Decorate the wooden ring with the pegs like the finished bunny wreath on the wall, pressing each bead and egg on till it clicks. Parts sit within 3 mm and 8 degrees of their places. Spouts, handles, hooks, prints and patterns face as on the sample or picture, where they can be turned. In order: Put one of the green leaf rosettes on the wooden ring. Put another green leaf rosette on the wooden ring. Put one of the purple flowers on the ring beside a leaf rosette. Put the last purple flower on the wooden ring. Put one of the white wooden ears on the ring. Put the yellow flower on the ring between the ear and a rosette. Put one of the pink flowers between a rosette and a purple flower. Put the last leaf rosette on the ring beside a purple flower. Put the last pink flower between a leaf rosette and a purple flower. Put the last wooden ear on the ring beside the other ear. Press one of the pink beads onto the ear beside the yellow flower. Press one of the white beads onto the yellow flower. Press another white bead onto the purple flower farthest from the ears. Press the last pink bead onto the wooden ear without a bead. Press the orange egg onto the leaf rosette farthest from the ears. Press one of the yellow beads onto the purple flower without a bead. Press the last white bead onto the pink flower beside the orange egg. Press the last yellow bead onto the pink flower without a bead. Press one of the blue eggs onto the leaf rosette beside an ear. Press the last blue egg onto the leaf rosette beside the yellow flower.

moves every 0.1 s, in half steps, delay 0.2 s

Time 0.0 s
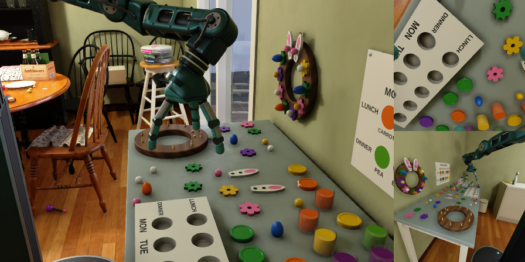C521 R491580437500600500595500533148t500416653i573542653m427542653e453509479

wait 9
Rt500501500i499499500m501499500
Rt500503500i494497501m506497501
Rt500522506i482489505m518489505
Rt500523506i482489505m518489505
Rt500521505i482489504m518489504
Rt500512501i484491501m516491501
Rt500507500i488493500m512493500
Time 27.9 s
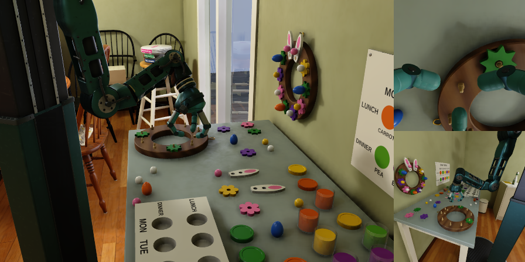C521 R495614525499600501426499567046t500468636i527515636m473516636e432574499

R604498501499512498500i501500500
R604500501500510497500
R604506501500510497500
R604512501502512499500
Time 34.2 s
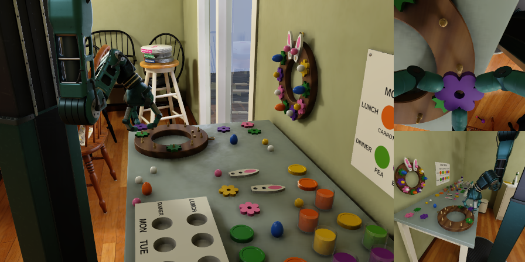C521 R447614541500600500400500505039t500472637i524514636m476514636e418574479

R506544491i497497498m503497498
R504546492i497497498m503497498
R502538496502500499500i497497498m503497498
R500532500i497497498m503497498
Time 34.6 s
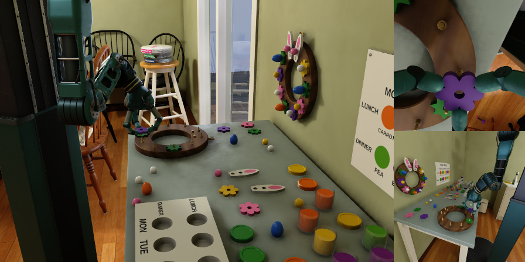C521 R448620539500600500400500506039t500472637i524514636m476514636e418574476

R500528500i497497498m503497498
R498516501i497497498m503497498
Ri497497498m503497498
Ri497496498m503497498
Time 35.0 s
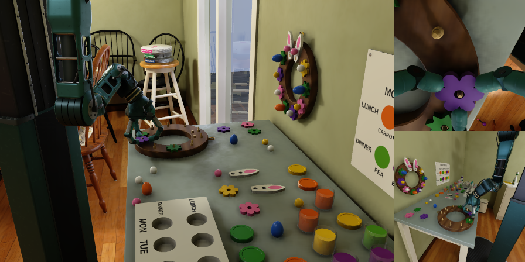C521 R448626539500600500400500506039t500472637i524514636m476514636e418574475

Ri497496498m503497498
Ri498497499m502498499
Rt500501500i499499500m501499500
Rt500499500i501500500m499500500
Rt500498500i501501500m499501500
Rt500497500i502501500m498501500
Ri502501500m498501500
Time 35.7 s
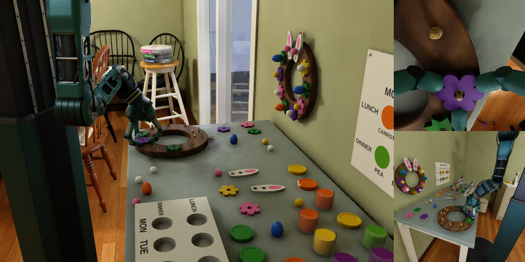C521 R448626539500600501400500506041t500471637i525514636m475514637e418574475

hold
Rt500499500
hold
R500490500
R504476502
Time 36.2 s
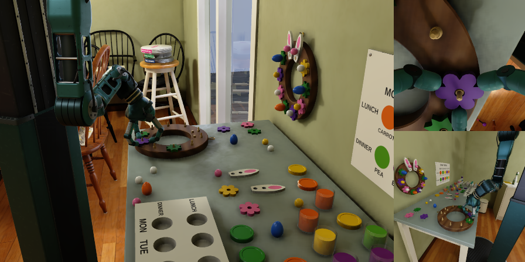C521 R448626539500600501400500506045t500469637i526515637m474515637e418574475

R521456512m499500500
R544442523
R571452540
R592472552
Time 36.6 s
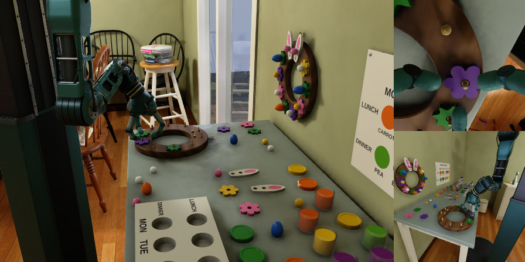C521 R452618542500600501400500506045t500469637i526515637m473515637e418574480

R603488556
R604496558
R603500556499502498500
R601500558
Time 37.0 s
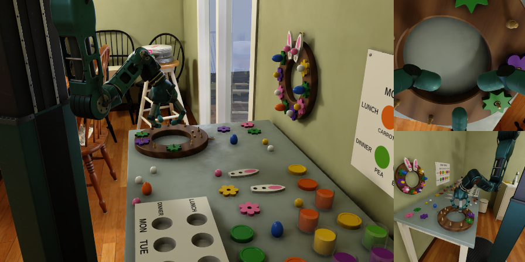C521 R472614553499600500400499506046t500469637i526515637m473516637e424575498

R601498558
R601500558
R603500556
R604502558
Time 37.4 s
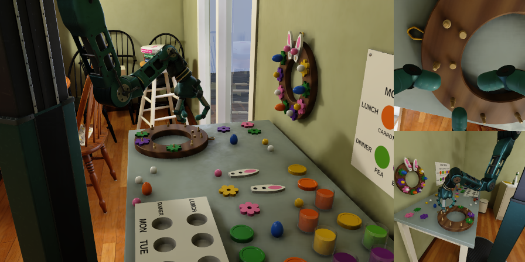C521 R493614565500600500400500506046t500469637i526515637m473516637e437570514

R601508558
R597516556502502499500
R576528544
R551536530
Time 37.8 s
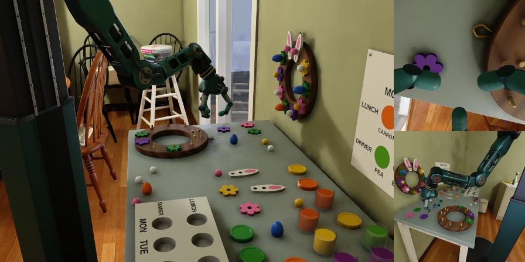C521 R514616576499600500400499507046t500469637i526515637m473516637e453559528

R523528515
R506512505
hold
hold
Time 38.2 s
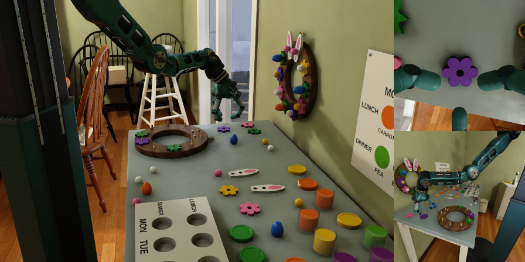C521 R521621580500600500400500507046t500469637i526515637m473516637e460552533

hold
hold
R500522500t500499500i502501500m499501500
R499542498
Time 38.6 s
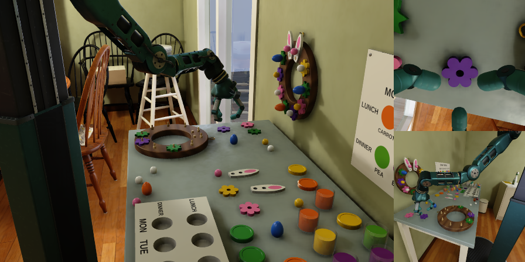C521 R521621580500600500400500507046t500469637i526515637m473516637e460553533

R497548500
R500540500500500500500
R500532500
R500522500
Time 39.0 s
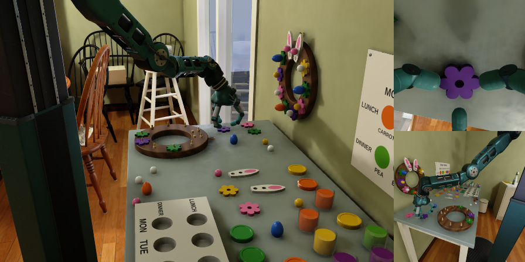C521 R521630580500600500400500507048t500468637i528516637m472516637e461550535

R500512500
hold
Ri500500501
hold
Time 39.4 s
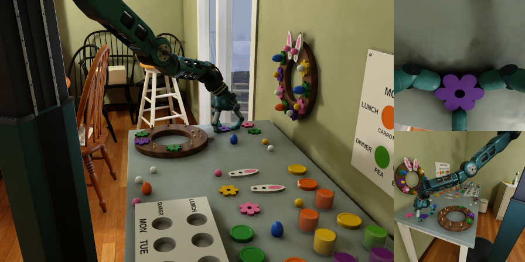C521 R521633580500600500400500507048t500468637i528516637m472516637e463548537

Rt500502500i497498500m502499500
Rt500504500i496497500m504498500
hold
Rt500503500i495497500m504497500
Rt500506500i496497500m504497500
Rt500501499i499499499m501499499
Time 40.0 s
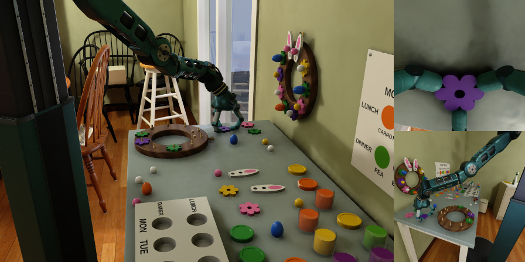C521 R521633580500600500400500507040t500471637i524514637m475514637e463548537

Rt500503498i497498497m504498497
Ri496497497
hold
hold
R500476500
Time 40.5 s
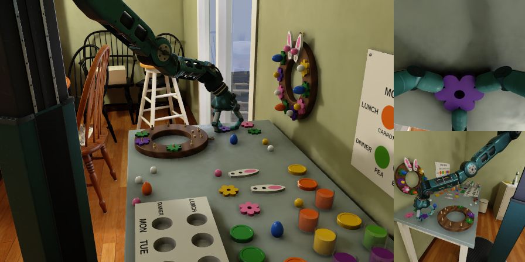C521 R521633580500600500400500507039t500472636i524514636m476514636e463548537

R497448500
R486420501500498500500
R467406499500494500500
R440412499500490500500
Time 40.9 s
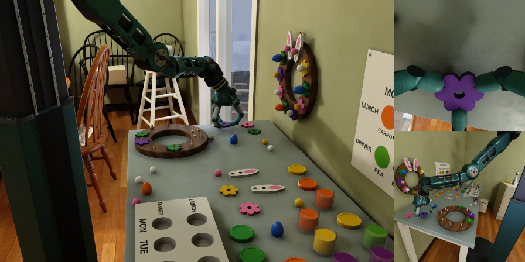C521 R520624580500600500400500507039t500472636i524514636m476514636e459553533

R414432498498488501500
R396460499498486501500
R388482499498486501500
R384496497498486501500
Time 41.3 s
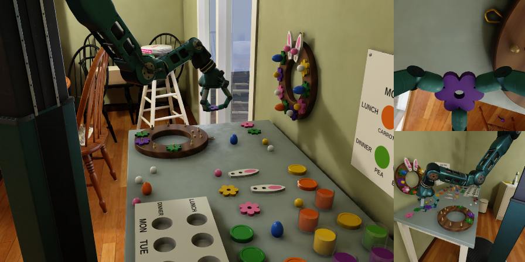C521 R504609580500600500400500499039t500472636i524514636m476514636e448562527

R386502499501486502500
R384506500501486502500
R388512499500488503500
R410522499498490501500
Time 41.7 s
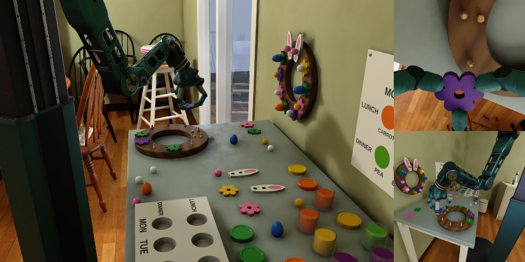C521 R481609580500600501401501489039t500472636i524514636m476514636e435569520

R437530499498492501500
R468522501501494502500
hold
hold
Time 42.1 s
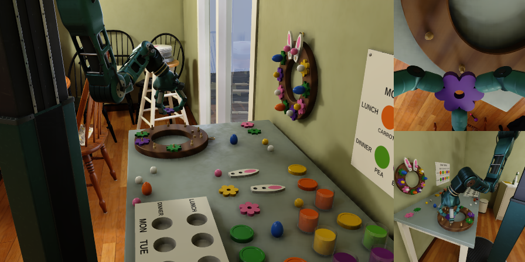C521 R466614579500600500402500483039t500472636i524514636m476514636e429571515

hold
R504524495
R507548493497502500500
R506552491
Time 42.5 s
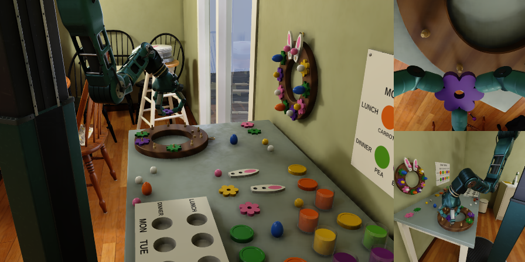C521 R467615579500600501402500483039t500472636i524514636m476514636e429571515

R503540498
R502534499502500499500
R500530500
R499518498
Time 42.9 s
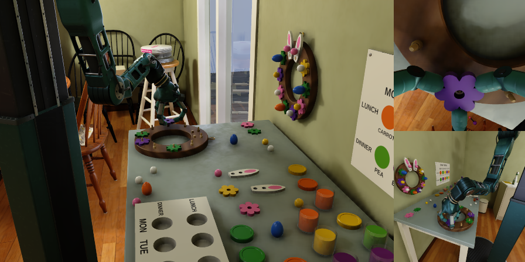C521 R467625578500600499401500483039t500472636i524514636m476514636e428572513

hold
hold
Rt500502499i498499499m502499499
Rt500500499i499500500m501500500
Rt500499500i501501500m499501500
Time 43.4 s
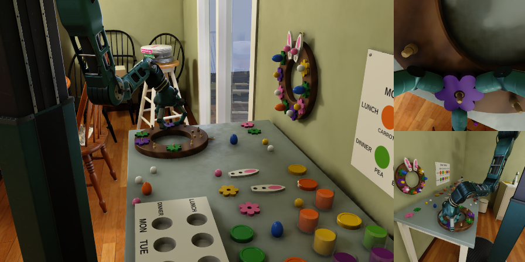C521 R467627578500600500401500483039t500472636i524514636m476514636e428572513

Rt500498500i502501500m498501500
Rt500497500i503501500m498501500
Rm498501500
hold
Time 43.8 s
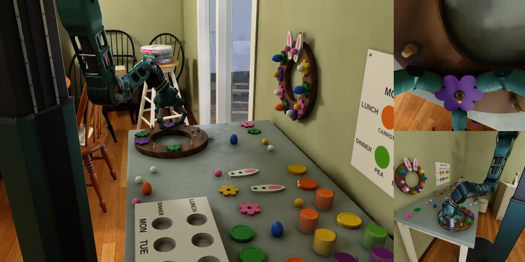C521 R467627578500600500401500483042t500470636i525515636m475515636e428572513

hold
R500496500
R500488500
R504470495
R511450487500502500500
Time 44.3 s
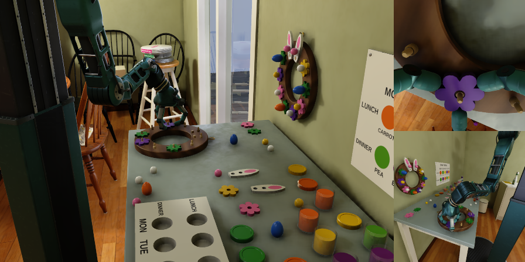C521 R467626578500600500401500483045t500469636i526515636m474515636e428572513

R524442465500504500500
R543450439500508500500
R554468418498512501500
R561486411498512501500
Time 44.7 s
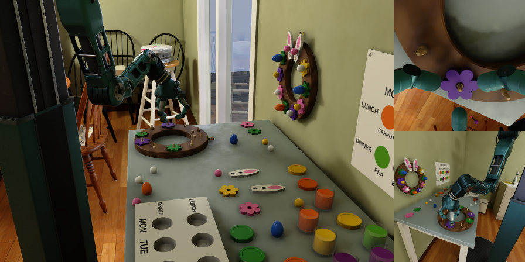C521 R471616573500600500401500485045t500469636i526515636m474515636e429572510

R562496408500512500500
R565500409500512500500t500500501
R563500410499512498500
R563500410499514498500
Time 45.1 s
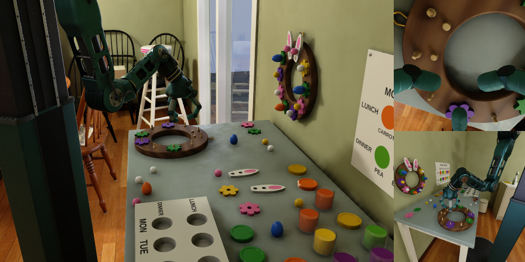C521 R483613555500600500400500494045t500469636i526515636m474515636e429574501

R563500410499514498500
R563500410500512500500
R563500410499512498500
R565500409499512498500
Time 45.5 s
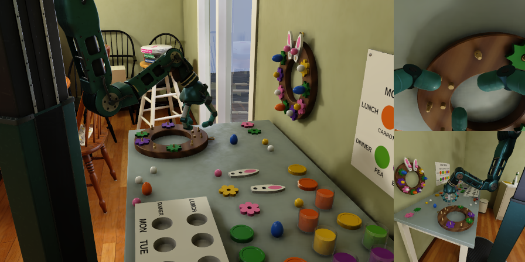C521 R497614536500600500400500504045t500469637i526515636m474515636e430574497

R563500410499512498500
R563500410499512498500
R563500410497514500500
R563500410500514500500
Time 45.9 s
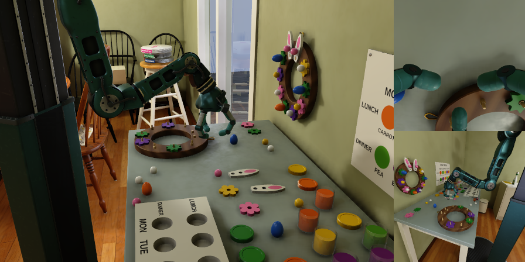C521 R510614517500600500401500512045t500469637i526515636m474515636e434574496

R563506410500512500500
R563514410499512498500
R554524424499512498500
R536536447499510498500
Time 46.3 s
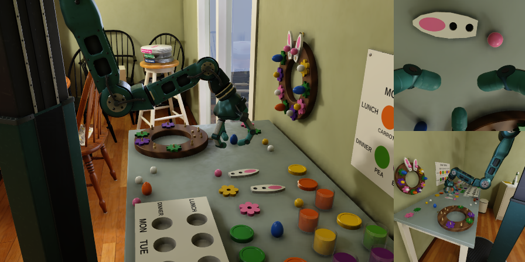C521 R523615498499600501402499521045t500469637i526515636m474515636e444572493

R519534471
R507518490
R502504499
hold
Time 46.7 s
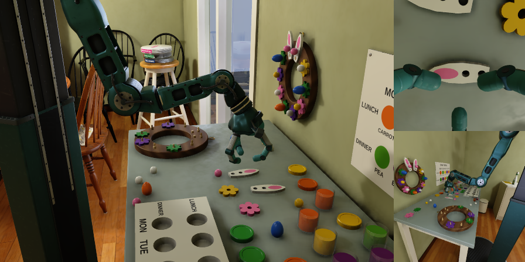C521 R530621488499600500404499527045t500469637i526515636m474515636e447571491

hold
R500520500500502500500t500496503i504502504m496502504
R500542500
R498548501
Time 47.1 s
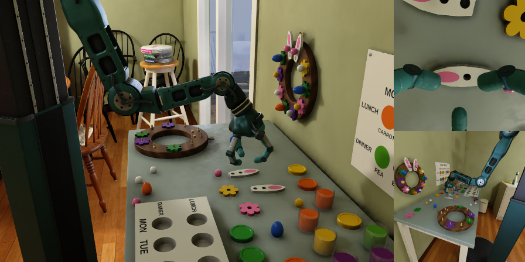C521 R530621488500600500404500527045t500469637i527515636m473515636e447571491

R498542501t500499501
R500532500
R500522500
R502510499
